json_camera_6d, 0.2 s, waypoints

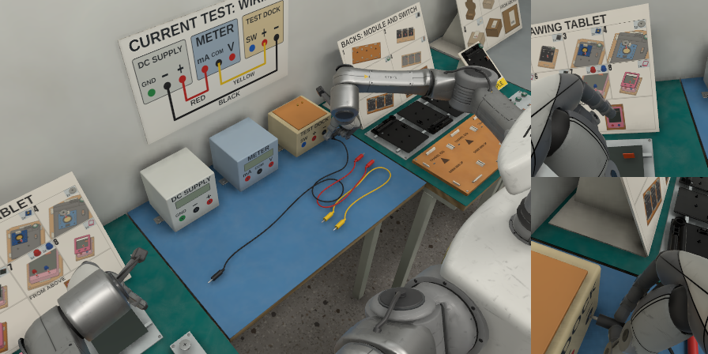R 210 -127 1398, -37 56 74, 76 -27 59, 0, tips 18 40 122, 19 61 123, 7 49 68, -12 47 60. L -284 214 852, 22 41 89, 87 32 -36, 73, tips 9 10 133, 16 -112 134, 7 -47 81, -11 -44 72. Base. Camera 951, -3 -70 -71
{"right": {"position": [0.210, -0.127, 1.398], "rotation": [-0.527, -0.784, 0.328, 0.763, -0.267, 0.589], "gripper": 0.000, "thumb": [0.018, 0.040, 0.122], "index": [0.019, 0.061, 0.123], "middle": [0.007, 0.049, 0.068], "ring": [-0.012, 0.047, 0.060]}, "left": {"position": [-0.284, 0.214, 0.852], "rotation": [0.434, -0.853, 0.290, 0.875, 0.322, -0.362], "gripper": 0.073, "thumb": [0.009, 0.010, 0.133], "index": [0.016, -0.112, 0.134], "middle": [0.007, -0.047, 0.081], "ring": [-0.011, -0.044, 0.072]}, "base": [0.000, 0.000, 0.000]}

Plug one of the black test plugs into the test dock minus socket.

{"right": {"position": [0.209, -0.128, 1.399], "rotation": [-0.526, -0.786, 0.325, 0.763, -0.267, 0.589], "gripper": 0.000, "thumb": [0.019, 0.058, 0.115], "index": [0.022, 0.045, 0.114], "middle": [0.007, 0.049, 0.068], "ring": [-0.012, 0.047, 0.060]}, "left": {"position": [-0.284, 0.214, 0.852], "rotation": [0.434, -0.853, 0.290, 0.875, 0.322, -0.362], "gripper": 0.074, "thumb": [0.009, 0.010, 0.133], "index": [0.016, -0.112, 0.135], "middle": [0.007, -0.047, 0.081], "ring": [-0.011, -0.044, 0.072]}, "base": [0.000, 0.000, 0.000]}
